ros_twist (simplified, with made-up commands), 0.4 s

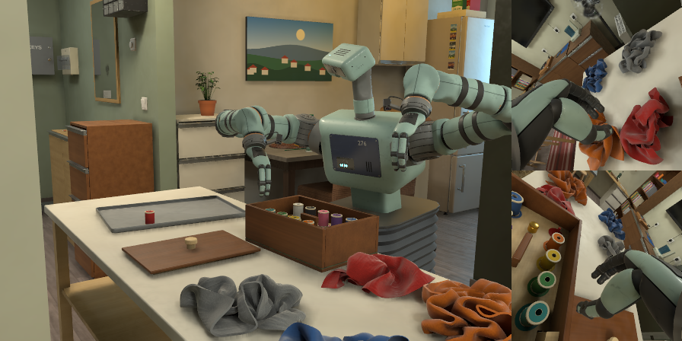R 581 28 157, 1 2 -100, 58 82 2, 41, tips 13 13 105, 17 66 106, 3 66 105. L 520 387 261, 0 0 -100, -96 -28 0, 21, tips 12 -23 104, 18 -56 105, 3 -56 105. Base. Camera 1515 947 442, -69 -70 -17, -71 70 0

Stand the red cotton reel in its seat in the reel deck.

right_twist: {linear: {x: 0.060, y: -0.237, z: 0.000}, angular: {x: -0.01, y: 0.01, z: -0.15}}
right_gripper: {position: 0.041}
right_thumb: {thumb_x: 0.000, thumb_y: 0.000, thumb_z: 0.000}
right_index: {index_x: 0.000, index_y: 0.000, index_z: 0.000}
right_middle: {middle_x: 0.000, middle_y: 0.000, middle_z: 0.000}
left_twist: {linear: {x: 0.000, y: 0.000, z: 0.000}, angular: {x: 0.00, y: 0.00, z: 0.00}}
left_gripper: {position: 0.021}
left_thumb: {thumb_x: 0.000, thumb_y: 0.000, thumb_z: 0.000}
left_index: {index_x: 0.000, index_y: 0.000, index_z: 0.000}
left_middle: {middle_x: 0.000, middle_y: 0.000, middle_z: 0.000}
cmd_vel: {linear: {x: 0.000, y: 0.000}, angular: {z: 0.000}}
